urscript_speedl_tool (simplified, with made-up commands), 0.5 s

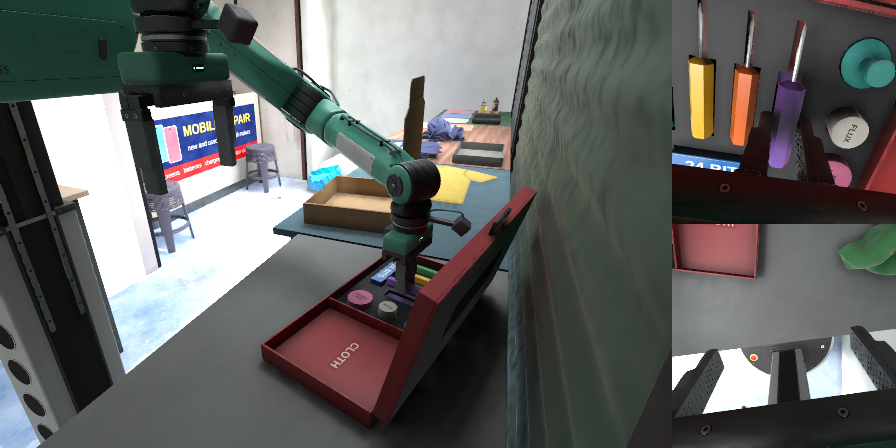R -163 112 421, 0 100 0, -36 0 -93, 110. L 132 400 618, 0 100 0, -61 1 -79, 20. Base. Camera 448, 0 40 92, 100 1 0

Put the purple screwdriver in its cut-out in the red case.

right: speedl(in_tool([0.000, 0.000, 0.000, 0.00, 0.00, 0.00]), a=5)
right: rq_move(0)
left: speedl(in_tool([0.000, 0.001, 0.044, 0.00, 0.00, 0.02]), a=5)
left: rq_move(228)
set_base([0.000, 0.000, 0.000])
